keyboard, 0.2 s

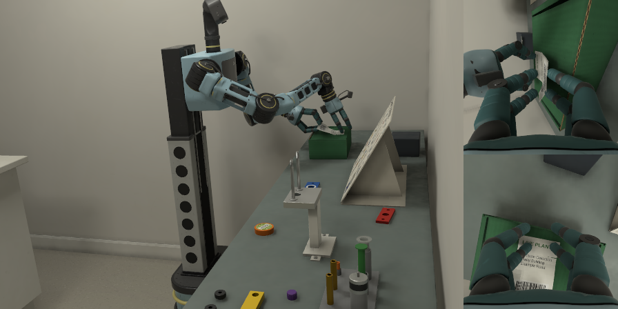R 430 504 2105, 41 91 -2, -5 0 -100, 30, tips 19 -23 131, 19 23 131, -19 23 131, -19 -23 131. L 325 491 2133, 86 43 -26, -42 90 13, 13, tips 18 17 130, 19 -12 129, -19 -12 128, -19 15 129. Base. Camera 610, -2 27 96, 100 8 0

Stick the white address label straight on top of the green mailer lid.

R> x1 L> a5 f1 w1 x1
